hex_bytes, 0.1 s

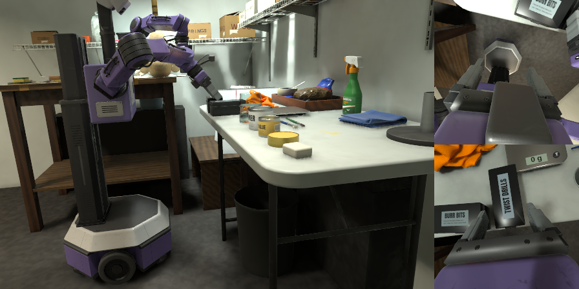R -11 127 1378, 60 79 12, 19 0 -98, 84. L -161 16 1552, 0 100 0, 18 0 -98, 94. Camera 952, -1 24 97, 100 4 0

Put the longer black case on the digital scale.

7D480388B7F68007F81C2800800800800800800000
